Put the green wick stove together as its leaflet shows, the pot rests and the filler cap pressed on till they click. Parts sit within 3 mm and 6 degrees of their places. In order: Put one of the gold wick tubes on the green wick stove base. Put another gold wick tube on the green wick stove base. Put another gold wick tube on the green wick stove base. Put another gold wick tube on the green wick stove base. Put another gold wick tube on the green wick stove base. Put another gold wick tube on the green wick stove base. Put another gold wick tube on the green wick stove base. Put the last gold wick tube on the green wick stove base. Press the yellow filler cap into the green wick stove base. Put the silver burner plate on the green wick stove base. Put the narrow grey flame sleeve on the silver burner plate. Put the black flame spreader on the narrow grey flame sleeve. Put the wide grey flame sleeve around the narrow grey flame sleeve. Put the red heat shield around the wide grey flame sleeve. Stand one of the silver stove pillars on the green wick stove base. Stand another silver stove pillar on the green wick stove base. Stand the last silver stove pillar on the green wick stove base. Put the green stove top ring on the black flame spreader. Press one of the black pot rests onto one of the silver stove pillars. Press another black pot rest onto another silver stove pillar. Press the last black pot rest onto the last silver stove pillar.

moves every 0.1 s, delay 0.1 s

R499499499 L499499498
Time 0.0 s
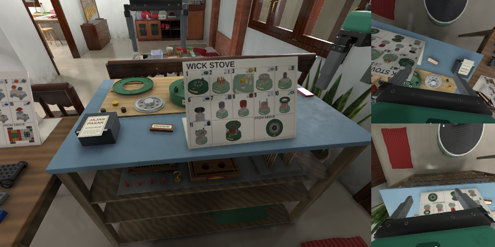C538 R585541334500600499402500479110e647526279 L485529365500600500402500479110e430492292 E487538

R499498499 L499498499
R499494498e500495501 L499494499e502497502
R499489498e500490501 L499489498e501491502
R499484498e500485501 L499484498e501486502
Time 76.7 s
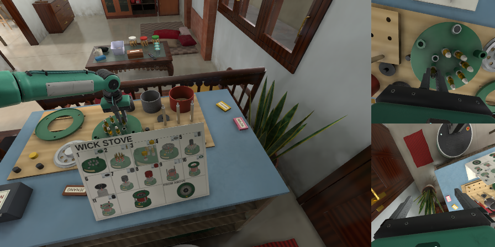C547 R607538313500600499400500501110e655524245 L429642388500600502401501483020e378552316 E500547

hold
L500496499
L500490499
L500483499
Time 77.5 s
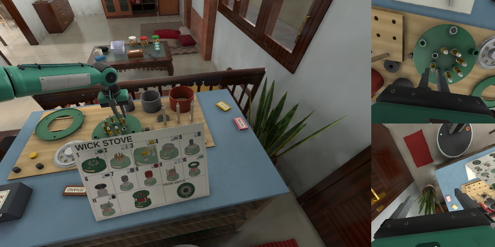C547 R607538313500600499400500501110e655524245 L431632387500600501401501483020e378548315 E500547

L537483495
L547485494500500501511
L552487493
L553491492e531494517
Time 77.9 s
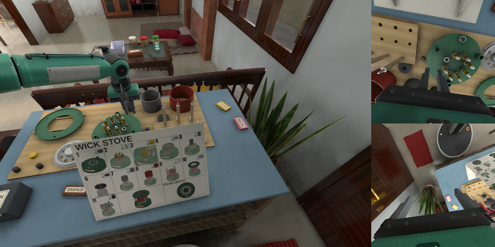C547 R607538313500600499400500501110e655524245 L447625385499600501401500483029e387543321 E500547

L553494492e533496517
L553495492e534498516
L553497492500500499500e537499516
L553499492e538502515
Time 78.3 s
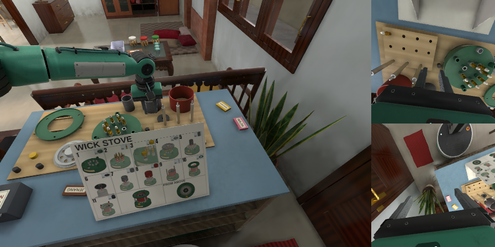C547 R607538313500600499400500501110e655524245 L471623382499600501401499483031e402542328 E500547

L553502492e540504514
L553505492e543506513
L553507492e544507511
L551512492e545512510
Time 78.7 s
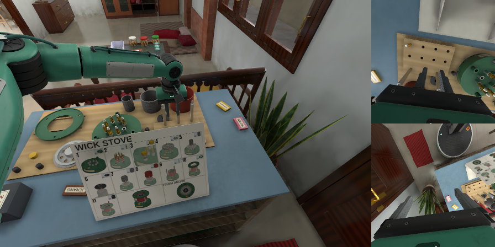C547 R607538313500600499400500501110e655523245 L497625378499600501401500483031e419543333 E500547

L549518493e545516508
L542525494
L532532495
L519532496
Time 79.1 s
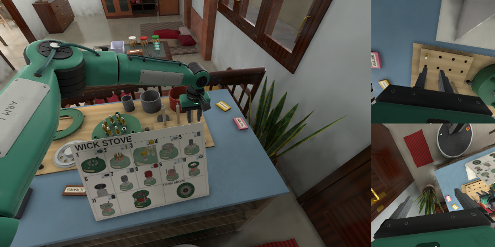C547 R607538313500600499400500501110e655523245 L514634376500600501401500483031e436551335 E500547

L507527497
L500519499
L499511499
L499504499
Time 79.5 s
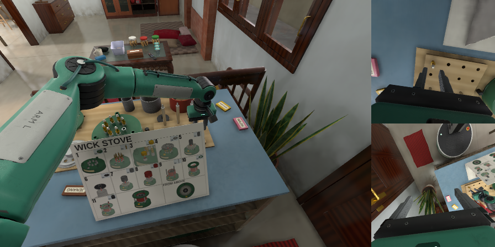C547 R607538313500600499400500501110e655523245 L517645375500600501401500483031e439558335 E500547

Le502500500
L499499499
hold
hold
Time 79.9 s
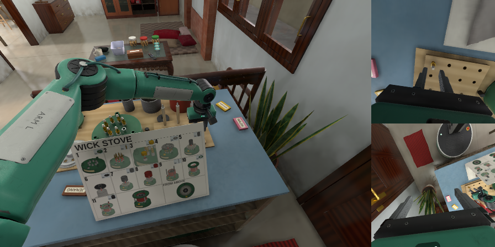C547 R607538313500600499400500501110e655524245 L517646375500600501401500483031e439557335 E500547

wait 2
L498499499
hold
L498499499
hold
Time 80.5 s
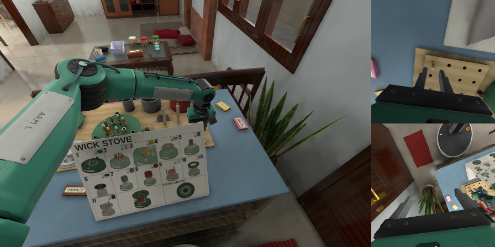C547 R607538313500600499400500501110e655524245 L517646375500600501401500483031e439557335 E500547

hold
L499506499
L500515499
L500521498
L499521498e506512499
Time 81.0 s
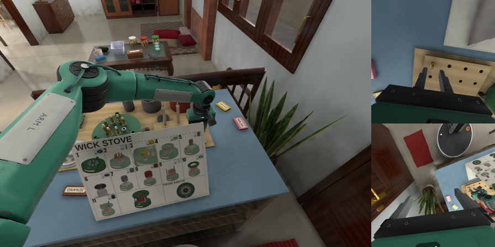C547 R607538313500600499400500501110e655524245 L517650375500600501401500483031e440561335 E500547

L499516499
L499509499
L499504499
hold
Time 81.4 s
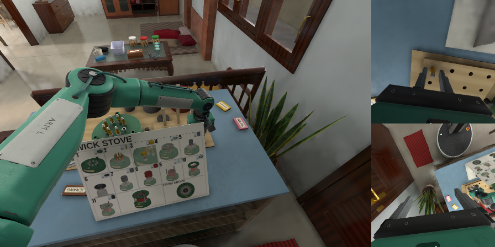C547 R607538313500600499400500501110e655523245 L517657375500600501401500483031e441564335 E500547

hold
L499498499501500500469
hold
hold
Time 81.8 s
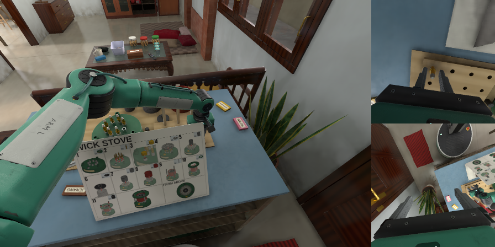C547 R607538313500600499400500501110e655523245 L517657375500600502401500483016e441564335 E500547

hold
hold
L499494499
L499489499
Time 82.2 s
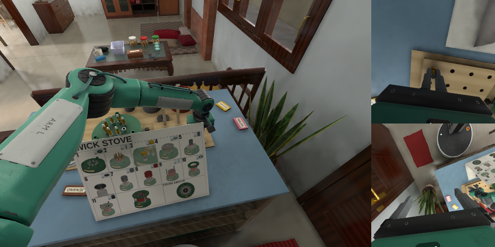C547 R607538313500600499400500501110e655523245 L517656375500600502401500483011e441563335 E500547

L499484499
L499480499
L499472499
L498465499e496481500
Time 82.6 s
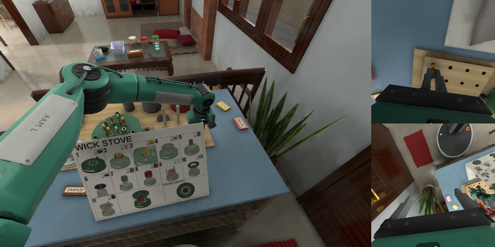C547 R607538313500600499400500501110e655523245 L517647375500600502401500483011e439558335 E500547

L494460499e494476500
L488458499499500500500e488476499
L476461500e476477497
L463468500e467482496
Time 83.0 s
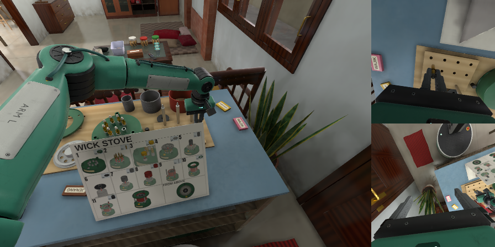C547 R607538313500600499400500501110e654523245 L512631375500600501401500483011e432547335 E500547

L455475501e462484494
L451481501e459489492
L449487501e459491490
L448490501e461493489
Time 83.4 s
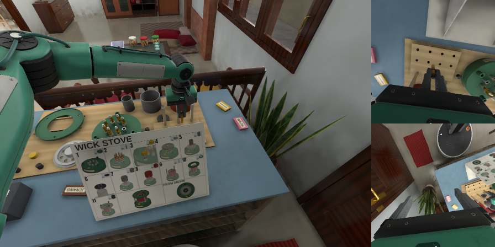C547 R607538313500600499400500501110e655523245 L492622377500600502401500483011e414541331 E500547

L448493501e461495487
L448495501
L447498501
L447500500
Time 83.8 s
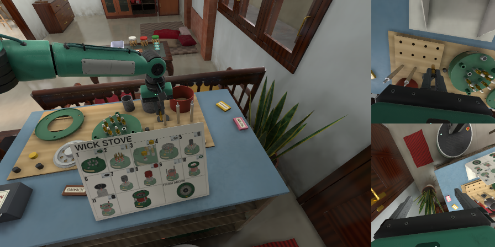C547 R607538313500600499400500501110e655524245 L470620378500600501401500483011e396540325 E500547

L447502500e467502483
L447504501e469502482
L448506501e470506482
L449509501e473507483
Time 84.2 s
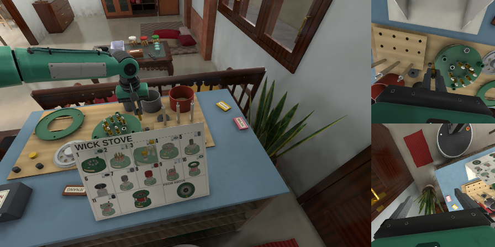C547 R607538313500600499400500501110e655524245 L447622379500600501401500483011e381541317 E500547

L455512500e478507485
L462513500e483509488
L475514500e491508494
L487514500
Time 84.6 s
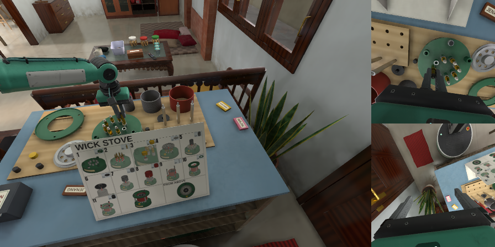C547 R607538313500600499400500501110e655524245 L432628380500600501401500483011e374544312 E500547

L496511500
L499506499
L500502499
hold
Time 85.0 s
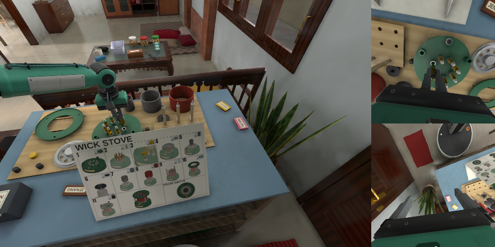C547 R607538313500600499400500501110e655524245 L430632380500600501401500483011e373546312 E500547

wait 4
L500499499
hold
hold
hold
L500506498
L499512498
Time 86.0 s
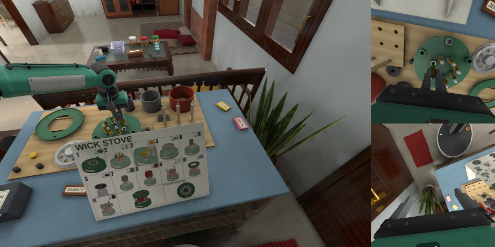C547 R607538313500600499400500501110e655524245 L431634380500600501401500483011e374546312 E500547

L499512499
L500509499
L500510499
L499511499
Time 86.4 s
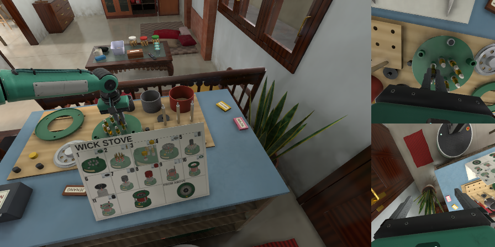C547 R607538313500600499400500501110e655524245 L431638380500600501401500483011e374549313 E500547

L499511499
L500509499
L500505499501500500500
hold
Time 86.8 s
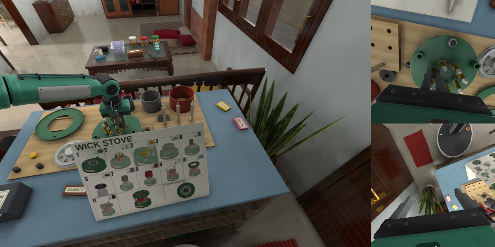C547 R607538313500600499400500501110e655524245 L431642380500600501401500483011e374551313 E500547

hold
hold
L499500499500500500510
L499500499500500500509
hold
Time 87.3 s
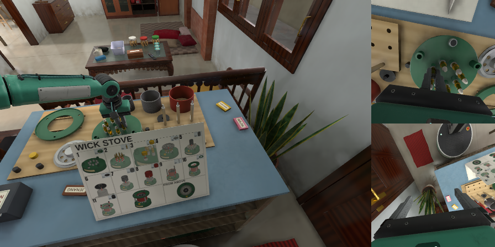C547 R607538313500600499400500501110e655524245 L431642380500600502401500483021e374551313 E500547

hold
L500498499
L500493499
L500488499
L499481499e500490499
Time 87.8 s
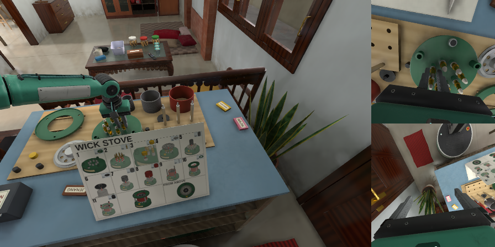C547 R607538313500600499400500501110e655524245 L431640380500600502401500483020e374550313 E500547

L498477499e499489498
L493476497e495489494
L484480495
L471488492
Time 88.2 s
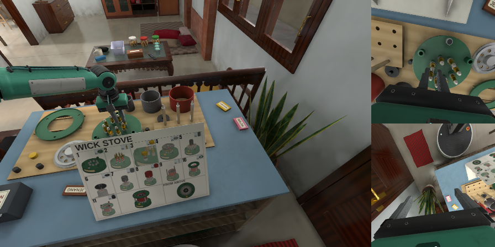C547 R607538313500600499400500501110e655524245 L429631379500600502401500483020e371545310 E500547

L459496489500500500531
L452502487e476502475
L449506487e478504476
L449510487e480507477
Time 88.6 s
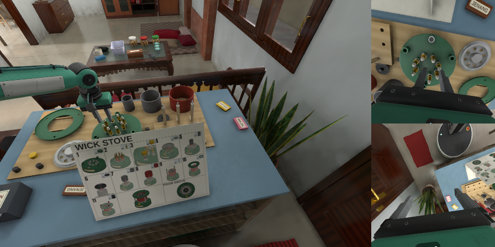C547 R607538313500600499400500501110e655524245 L408630375500600502401500483051e361546299 E500547

L450513487e481508476
L450513487
L450514487
L450515487
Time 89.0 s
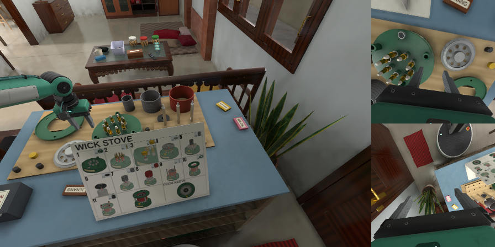C547 R607538313500600499400500501110e655524245 L389636370500600502401500483051e352550288 E500547

L451515487
L451516487e491506484
L451516487
L452516487
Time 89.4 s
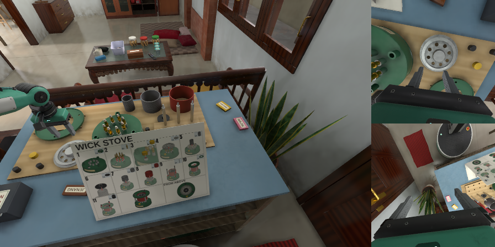C547 R607538313500600499400500501110e656524246 L368643366500600502401501483051e347554279 E500547

L452517487
L451517487
L452517488e497508496
L456516488e499507499
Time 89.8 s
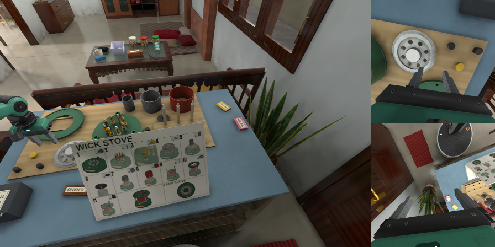C547 R607538313500600499400500501110e656524246 L344652360501600502401501483051e345558275 E500547

L462514490e500506501
L470511492
L479507494
L487504495
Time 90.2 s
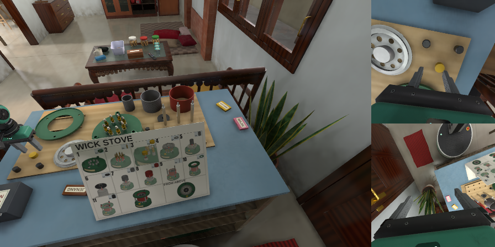C547 R607538313500600499400500501110e656523246 L332657358501600502401501483051e345560274 E500547

L494502497
L498500499
hold
L501499499
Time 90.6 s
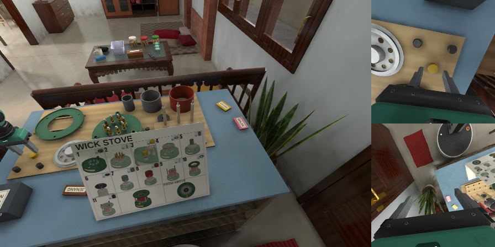C547 R607538313500600499400500501110e656523246 L329658357500600502401501483051e345560274 E500547

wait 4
L501498499
hold
hold
hold
L501505500499500500500
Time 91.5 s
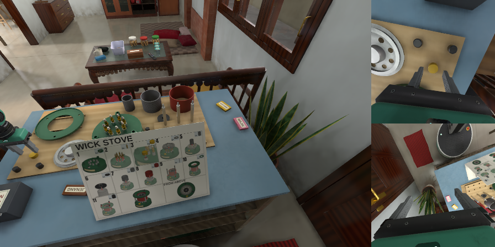C547 R607538313500600499400500501110e656523246 L329658357500600502401501483051e345560274 E500547

L501510500
L501514500
L500514499
L500510499
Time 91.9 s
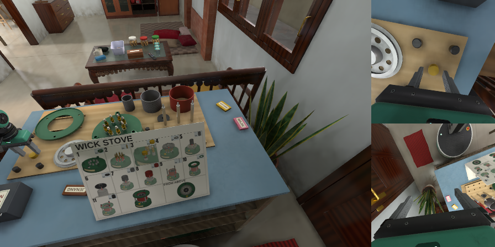C547 R607538313500600499400500501110e656523246 L329664357500600501401500483051e346563277 E500547

L500505499
hold
hold
L501499499500500500460
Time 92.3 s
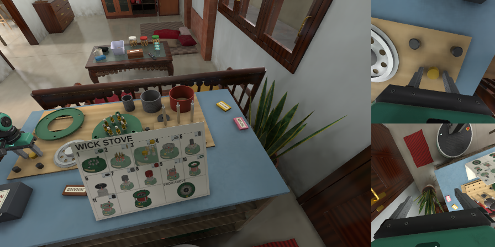C547 R607538313500600499400500501110e656523246 L329665357500600501401500483051e347564278 E500547

L501499499500500500460
L500499499500500500460
L500499499500500500490
L501498499500500500490
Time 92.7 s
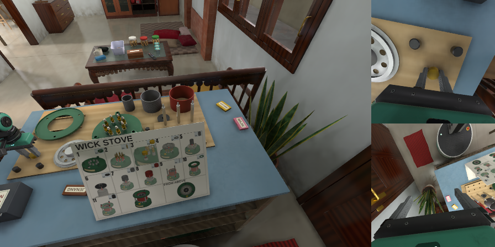C547 R607538313500600499400500501110e656523246 L329666357500600501401500483029e347564278 E500547

L503491499501500500490
L506484499501499500500
L517478500500497500500e497489494
L529475500500495500500e496485495
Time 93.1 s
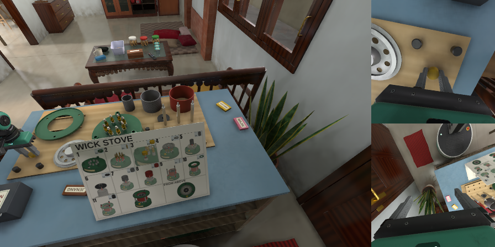C547 R607538313500600499400500501110e656523246 L333660357500600501402501481029e345561275 E500547

L540474501500494500500
L547474501499494500500
L550476501499494500500
L551478500500493499500
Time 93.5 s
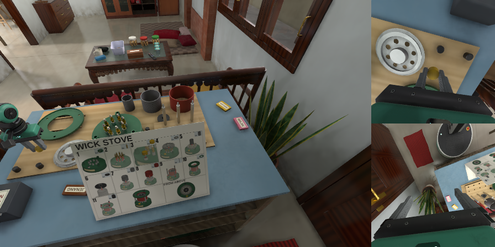C547 R607538313500600499400500501110e655523246 L349650358499600501404500473029e344556272 E500547

L551479500500493499500
L552479501500494499500e504490509
L553481501500494499500e506490514
L552482502500493500500e508491518
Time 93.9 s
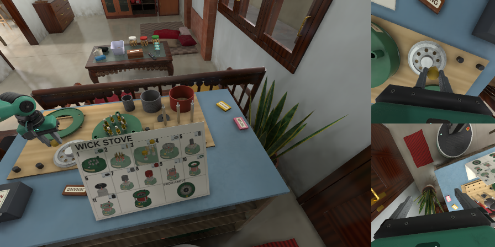C547 R607538313500600499400500501110e656523246 L371642358500600501407501464029e345553275 E500547

L552483501500493500500e509492519
L553484501500494499500e510492520
L553485500500494499500e513492524
L554486501500494499500e515491526
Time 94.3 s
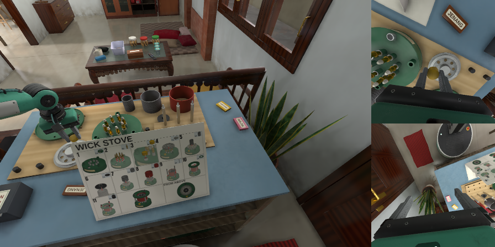C547 R607538313500600499400500501110e655524246 L393635358500600501411500455029e349549283 E500547

L554488501500494499500e517492528
L552491501500494500500e519493529
L546495500500494500500e519494527
L537501500500495499500
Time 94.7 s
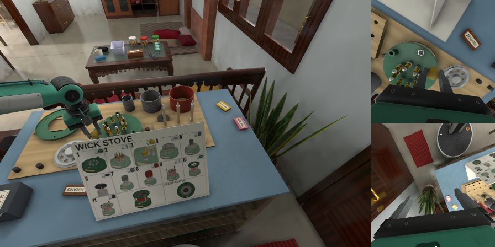C547 R607538313500600499400500501110e655523246 L418631358499600501416500446029e357545294 E500547

L523508500500497499500
L511515499
L503519499
L500520499
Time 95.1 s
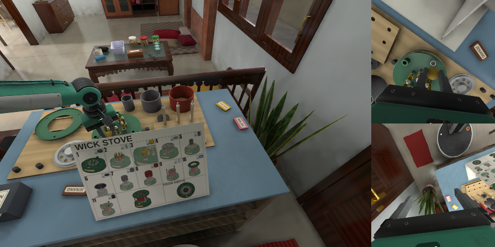C547 R607538313500600499400500501110e655523246 L425637359500600501418501443029e361547299 E500547

L499515499
L500508499
L500503499
L499500499500499500500
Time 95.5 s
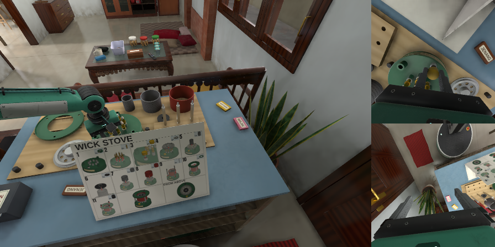C547 R607538313500600499400500501110e655523245 L425641359500600501418501443029e361550300 E500547

L499499499
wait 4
L499500498
hold
hold
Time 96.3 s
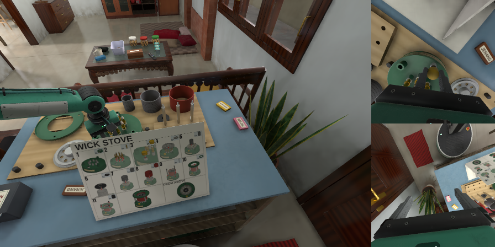C547 R607538313500600499400500501110e655523246 L425641359500600501418501443029e361550300 E500547

hold
L499505499
L499511498e503502504
L500512498
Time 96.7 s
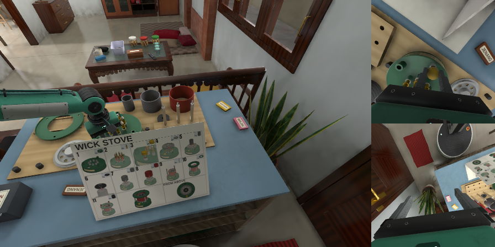C547 R607538313500600499400500501110e655523246 L424644358500600501418501443029e361550301 E500547

L500510499
L499509499
L499507499
L500508499
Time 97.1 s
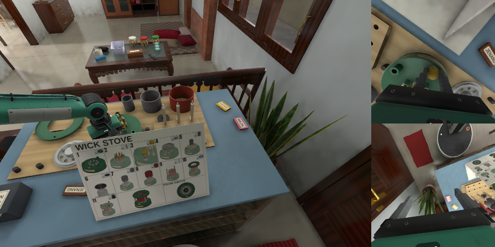C547 R607538313500600499400500501110e655524246 L425649358500600501418501443029e362552302 E500547

L500510499
L499509499
L499509498
hold
